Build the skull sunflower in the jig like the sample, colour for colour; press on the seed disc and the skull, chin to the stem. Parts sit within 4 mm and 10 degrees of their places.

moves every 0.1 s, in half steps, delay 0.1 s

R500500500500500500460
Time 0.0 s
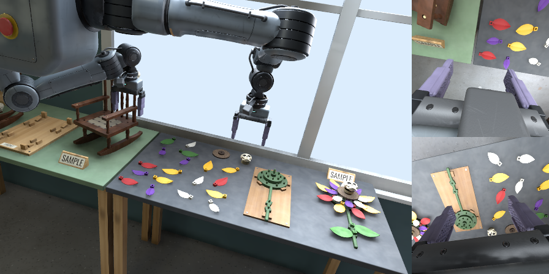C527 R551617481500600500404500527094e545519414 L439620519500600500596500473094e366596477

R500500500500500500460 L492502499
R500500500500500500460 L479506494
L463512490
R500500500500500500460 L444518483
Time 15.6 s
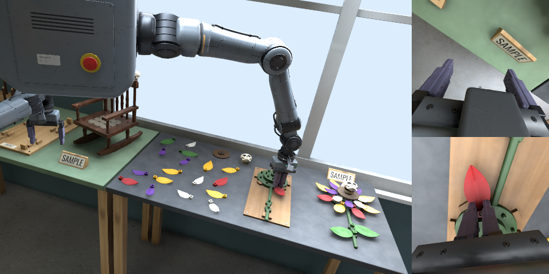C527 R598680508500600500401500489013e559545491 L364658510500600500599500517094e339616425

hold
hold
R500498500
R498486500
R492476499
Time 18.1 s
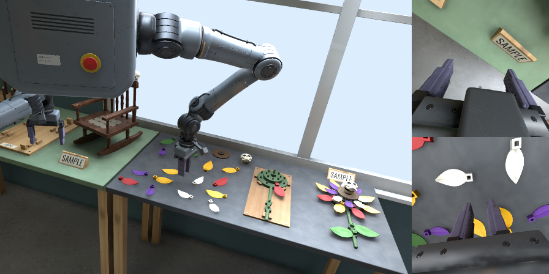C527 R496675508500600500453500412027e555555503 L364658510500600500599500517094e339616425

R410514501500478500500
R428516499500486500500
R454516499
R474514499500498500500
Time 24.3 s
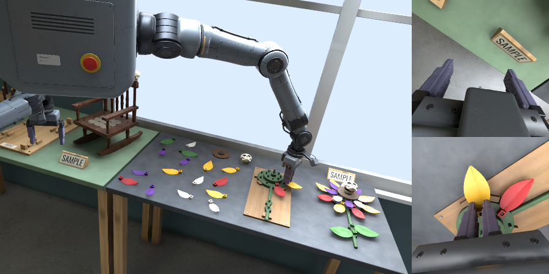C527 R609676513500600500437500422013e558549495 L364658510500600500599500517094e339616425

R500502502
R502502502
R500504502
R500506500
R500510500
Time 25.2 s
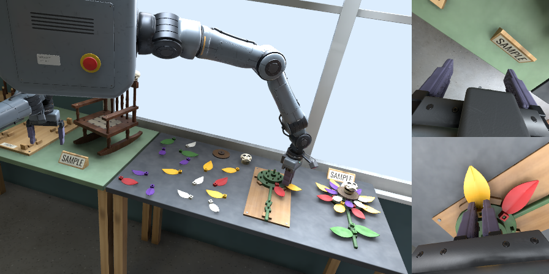C527 R609679514500600500437500422013e557552497 L364658510500600500599500517094e339616425

hold
hold
R500502500500500500510
R500502500500500500508
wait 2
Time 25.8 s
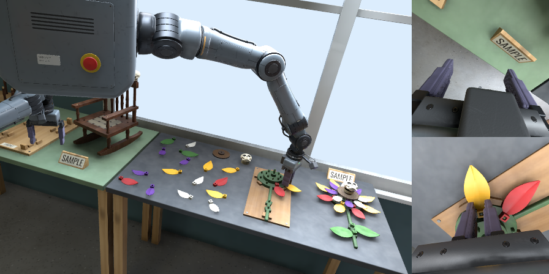C527 R609680514500600500437500422023e557553497 L364658510500600500599500517094e339616425

R500492500
R500478500
R494460501500498500506
R478446502
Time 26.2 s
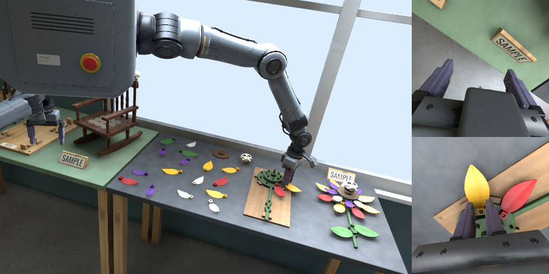C527 R609676514500600500438500422021e558550496 L364658510500600500599500517094e339616425

R452442503500494500500
R424448505500488500500
R404460507500484502500e503444447
R397472510500482502500
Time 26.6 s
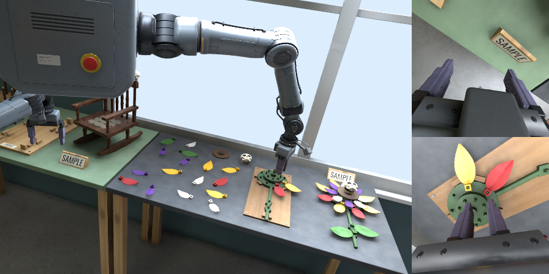C527 R596664515501600501443501418027e560537483 L364658510500600500599500517094e339616425

R394482508500482500500
R392490509500482500500
R392496509498482502500
R393500511500480502500
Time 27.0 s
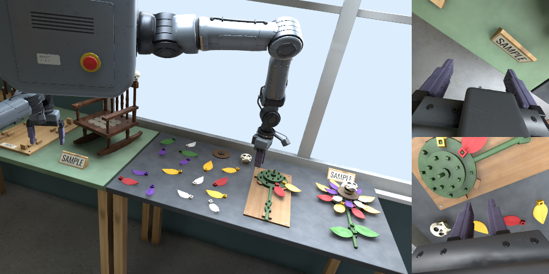C527 R572661517501600500455501411027e560529476 L364658510500600500599500517094e339616425

R394504508500480500500
R394506506500482500500e501514510
R392510509500482502500e502522516
R392514509500482502500
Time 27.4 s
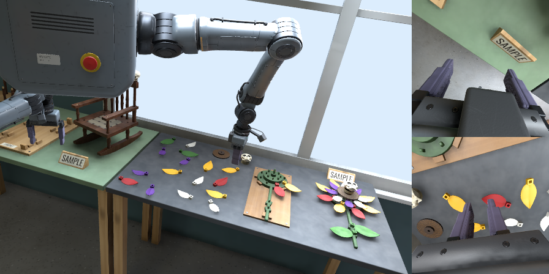C527 R549662519501600500469501405027e560529477 L364658510500600500599500517094e339616425

R394516508500482500500
R394518508500482500500
R396522508498482502500
R396524508498482500500
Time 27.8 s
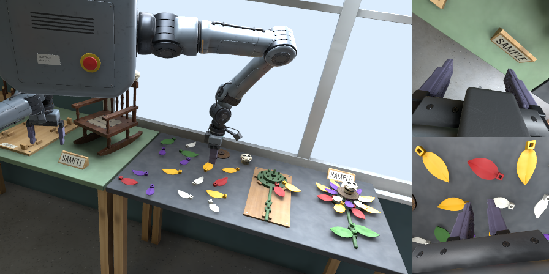C527 R525665521500600501483501402027e560536486 L364658510500600500599500517094e339616425

R398528508500482500500
R398534508500482500500
R410540507500486500500
R428542507500490500500
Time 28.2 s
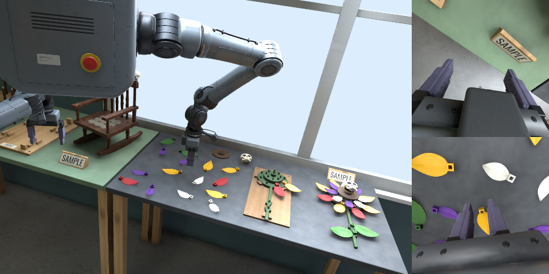C527 R502672522500600500496500400027e556550501 L364658510500600500599500517094e339616425

R452536503
R476528500
R490520499
hold
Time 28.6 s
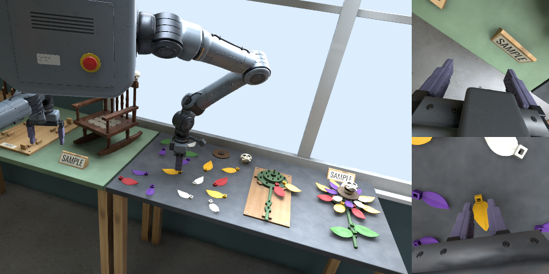C527 R493680523500600500499500400027e550560510 L364658511500600500599500517094e339616425

hold
hold
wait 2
R500500502
R502500502
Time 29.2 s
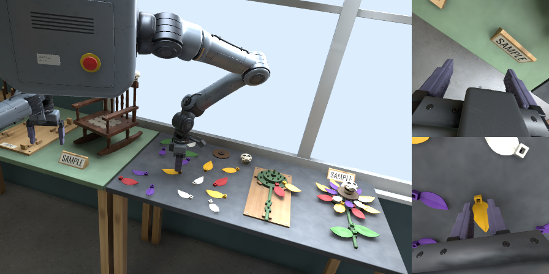C527 R493680523500600500499500400027e550561511 L364658510500600500599500517094e339616425

hold
hold
hold
R498510500500498500500e497500510
R498518502500496500500
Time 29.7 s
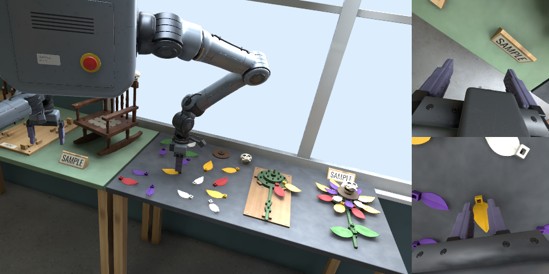C527 R493680523500600500499500400027e550561511 L364658510500600500599500517094e339616425

R500518502
R500516498
R500510498
hold
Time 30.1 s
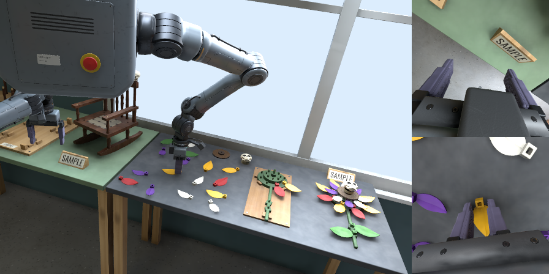C527 R493684523500600500501500400027e548563513 L364658510500600500599500517094e339616425

hold
R500500500500500500483
R500500500
hold
hold
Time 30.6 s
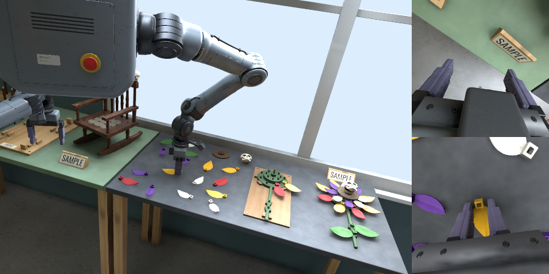C527 R493685523500600500501500400021e548563513 L364658510500600500599500517094e339616425

R502500500500500500495
hold
R500498500
R504486502
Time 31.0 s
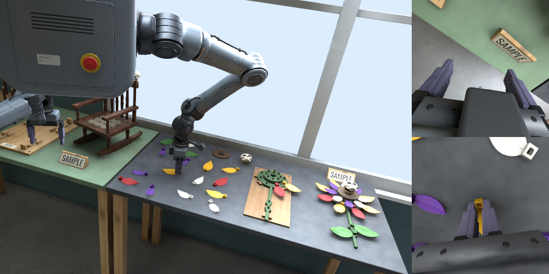C527 R493685523500600500501500400013e548563513 L364658510500600500599500517094e339616425

R512476503
R533472507500510500500
R555472509500522500500
R573474511500530500500
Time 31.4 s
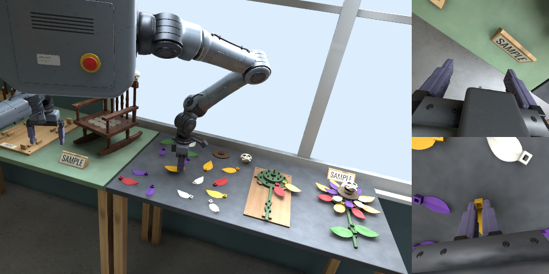C527 R497680524500600500498500400013e551559510 L364658510500600500599500517094e339616425

R582478512500534500500
R584482514500536500500
R584484514500538500500
R584486514500538500500
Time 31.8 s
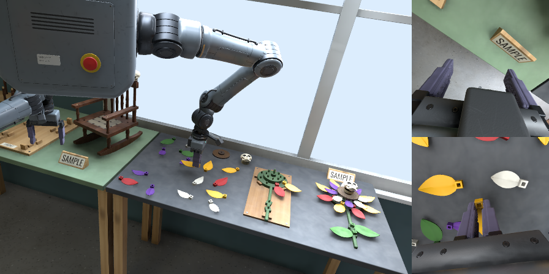C527 R514675527500600500473500404013e557549500 L364658510500600500599500517094e339616425

R586488514500538500500
R586490514500538500500
R584492514502536500500
R584492514502536500500
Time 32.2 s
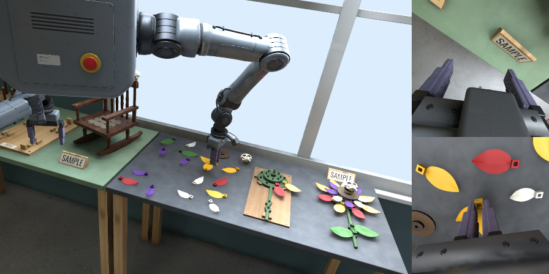C527 R533672530500600500446500416013e559542493 L364658510500600500599500517094e339616425

R584492514500538500500
R584494514500538500500
R584496514500538498500
R586498514500536498500
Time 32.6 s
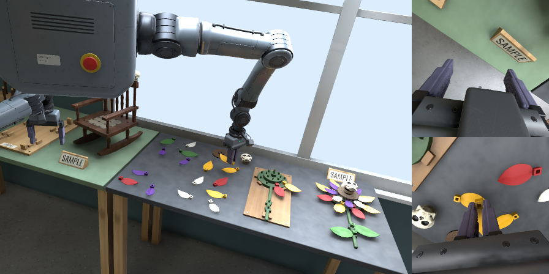C527 R552671533500600500424500435013e560540490 L364658510500600500599500517094e339616425

R584500514500536500500
R584500514500538500500
R584502514500538500500
R584506514500536500500
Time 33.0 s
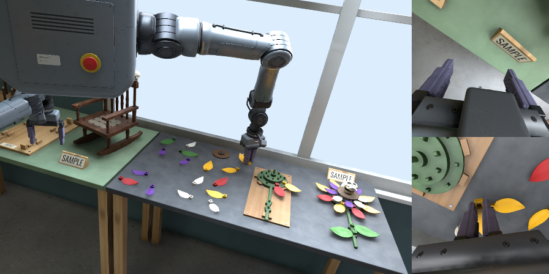C527 R571671536500600500409500460013e559541492 L364658510500600500599500517094e339616425

R584508512500536498500
R573512511500528498500
R559516510500520500500
R539520506
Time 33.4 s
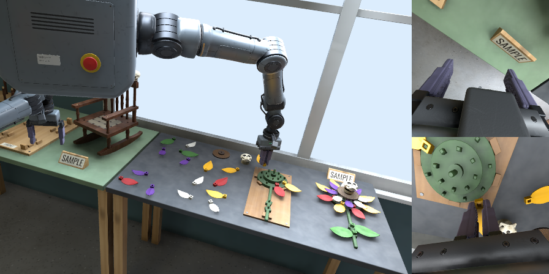C527 R589672539500600500401500484013e558547497 L364658510500600500599500517094e339616425

R522518504
R510512501
hold
hold
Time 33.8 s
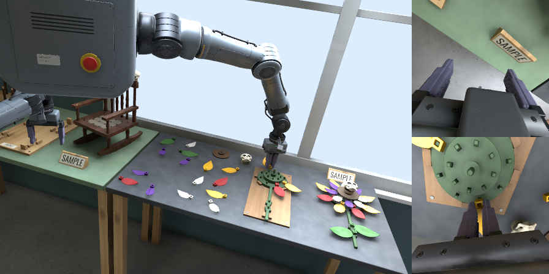C527 R595676539500600500401500489013e556552501 L364658510500600500599500517094e339616425

hold
R498500502
R498502502
R498506502
R500508500
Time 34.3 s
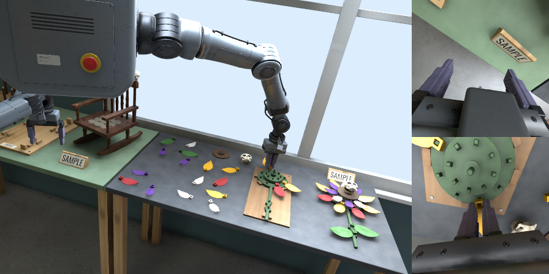C527 R595676540500600500401500489013e556553501 L364658510500600500599500517094e339616425

R500510500
R500510500
R500512500
R500510500
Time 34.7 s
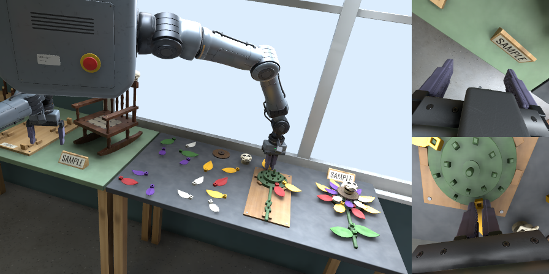C527 R595678540500600500401500489013e555554502 L364658510500600500599500517094e339616425

R500506500
hold
hold
R500500500500502500510
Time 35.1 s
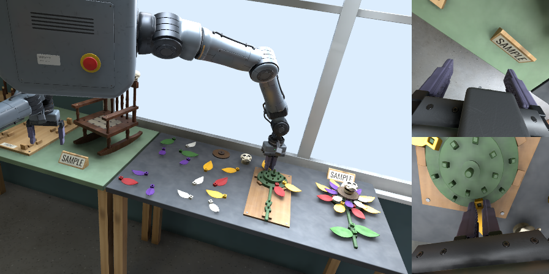C527 R595680540500600500401500489013e554555503 L364658510500600500599500517094e339616425

R500500500500502500508
hold
hold
R498498500
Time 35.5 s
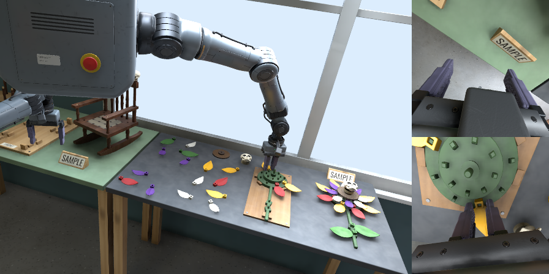C527 R595680540500600500401500489021e554555503 L364658510500600500599500517094e339616425

R498486500
R494474503500498500506
R471470509500490500500
R441472516500482500500
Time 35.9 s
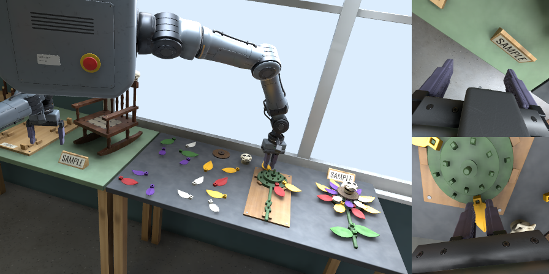C527 R593676540500600500401500488021e556553502 L364658510500600500599500517094e339616425

R416478524500474500500
R402486528500468500500
R396494528500464500500
R394496529500462500500
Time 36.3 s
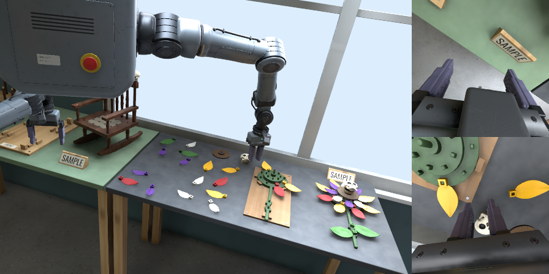C527 R574672546501600500406501467027e558546498 L364658510500600500599500517094e339616425

R392500529500462502500
R394502531500462502500
R396504530500462500500
R394504531500464500500
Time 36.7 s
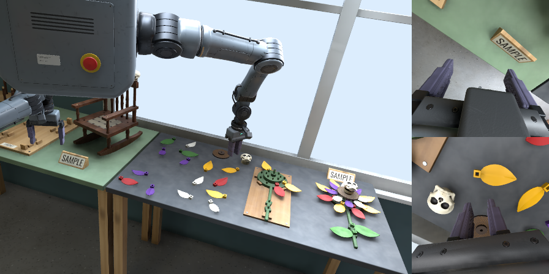C527 R551671552500600501420501441027e557547500 L364658510500600500599500517094e339616425

R396506528498464500500
R396508528498464500500e478528544
R396512528500464500500e473528551
R396512530500462500500
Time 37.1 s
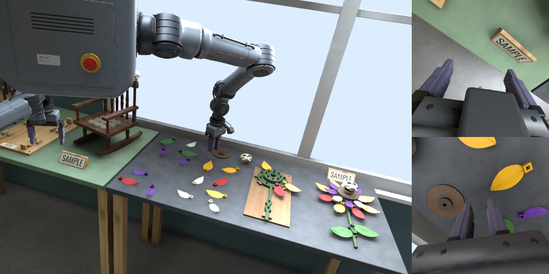C527 R527673559500600500439500420027e553553508 L364658510500600500599500517094e339616425

R396514528500462500500
R398516528500466502500
R412518525500472502500
R430520519500480500500
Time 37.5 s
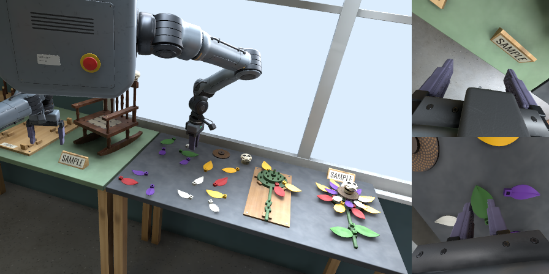C527 R504676565500600500463500407027e545561520 L364658510500600500599500517094e339616425

R455518512500490500500
R475516507
R490510503
hold
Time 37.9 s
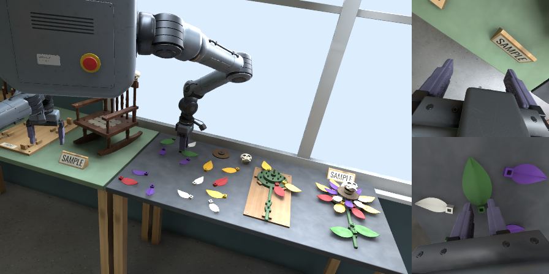C527 R496680568500600500470500405027e539566526 L364658510500600500599500517094e339616425

hold
hold
R498510500
R498520500
R498520500
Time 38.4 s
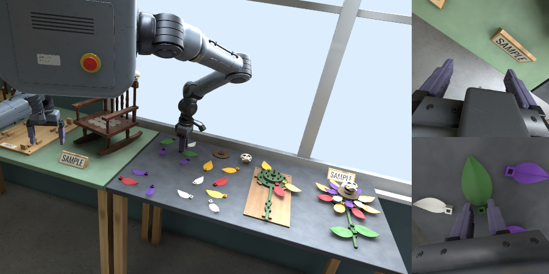C527 R495682568500600500470500405027e538567527 L364658510500600500599500517094e339616425

R500514500
R500508500 L500500500
hold
hold
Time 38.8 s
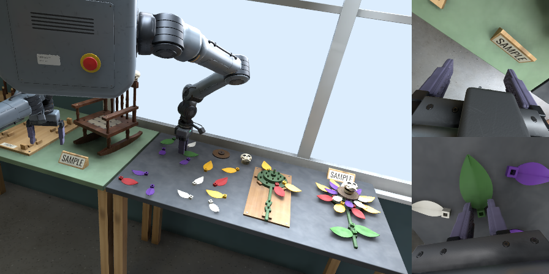C527 R495685568500600500470500405027e537568527 L364658510500600500599500517094e339616425

R500500500500500500483
hold
hold
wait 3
R502498500500500500496
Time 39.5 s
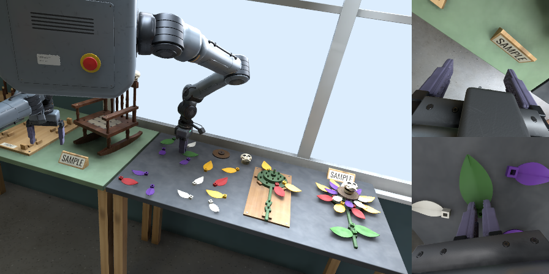C527 R495685568500600500470500405013e537568527 L364658510500600500599500517094e339616425

R506488497e506486501
R511476491500500500496
R527472473500500500504
R546474455500502500500
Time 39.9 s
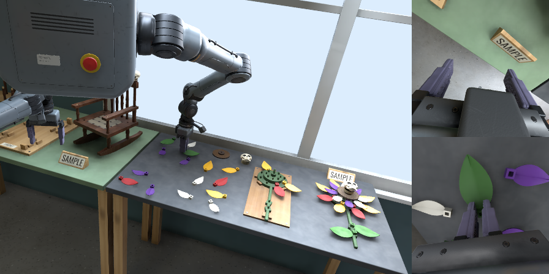C527 R496682567500600500470500405013e538566527 L364658510500600500599500517094e339616425

R562478440500506500500
R572480431500506500500
R575484428500506500500
R577486426500506500500
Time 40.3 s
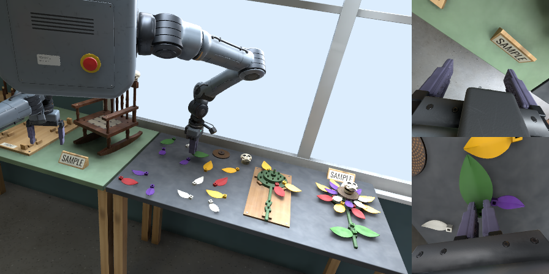C527 R509677555500600501467501406013e549558514 L364658510500600500599500517094e339616425

R577490426498506500500
R577490428500506500500
R575492428500506500500
R577494426500506500500
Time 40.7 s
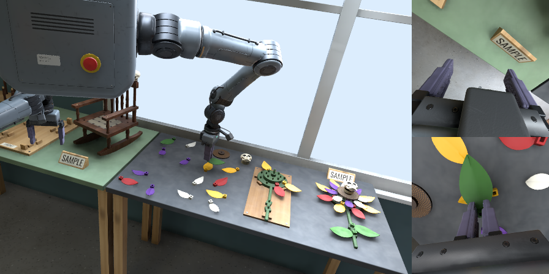C527 R526674538500600500462500407013e557548499 L364658510500600500599500517094e339616425

R575494426500506500500
R577494426500506500500
R577496428500506500500
R577498428500506500500
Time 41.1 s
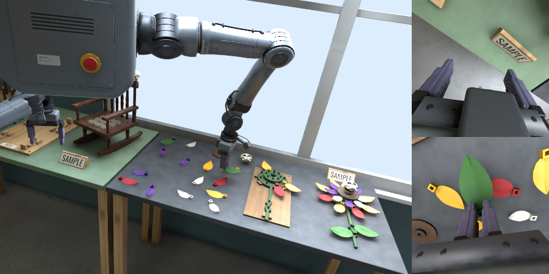C527 R543673522500600500458500409013e560537488 L364658510500600500599500517094e339616425

R577498426500506500500e502472464
R577498426500506500500
R575500428500506500500
R577504426500506500500
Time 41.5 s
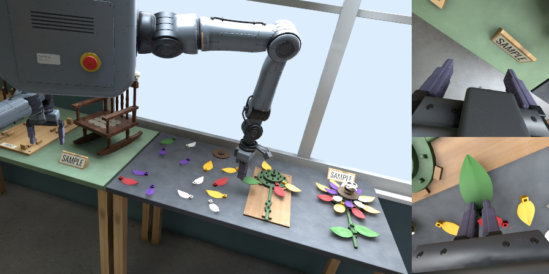C527 R561672505500600500454500411013e560531480 L364658510500600500599500517094e339615425

R577504426500506500500
R575506428500506500500
R564508437
R551510451500504498500
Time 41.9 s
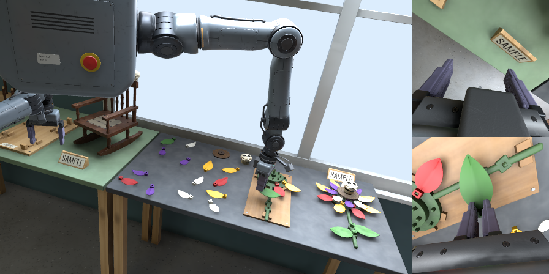C527 R578673489500600500450500414013e560530479 L364658510500600500599500517094e339615425

R535512468
R520514482
hold
R502502498
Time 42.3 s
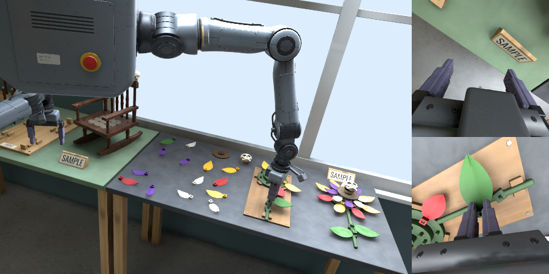C527 R586676481500600500448500414013e560534482 L364658510500600500599500517094e339615425

hold
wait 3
R500502500
R500502498
hold
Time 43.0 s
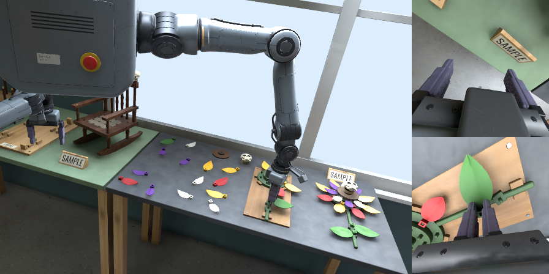C527 R586676481500600500448500414013e560534482 L364658510500600500599500517094e339615425

hold
hold
R500500502
R500502504
R500506502
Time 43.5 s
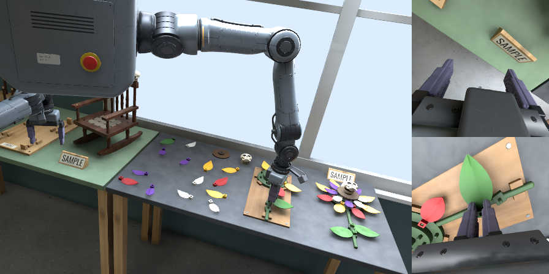C527 R586676480500600500448500414013e560534482 L364658510500600500599500517094e339615425

R500508500
R500510500
R500510500
R500510500
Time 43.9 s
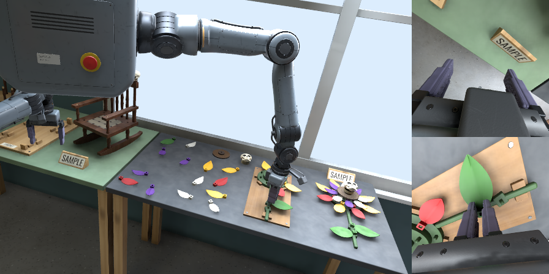C527 R586678481500600500448500414013e560536483 L364658510500600500599500517094e339615425

R500510500e498512516 Le500502500
R500506500
hold
hold
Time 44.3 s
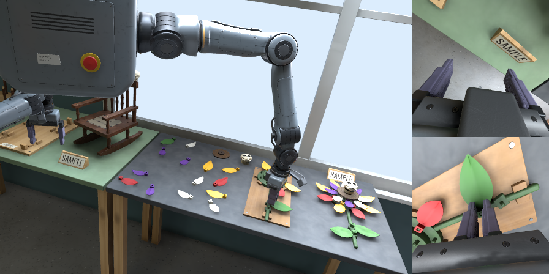C527 R586680480500600500448500414013e560538486 L364658511500600500599500517094e339616425

R498502502500500500510
R498502502500500500508
hold
hold
hold
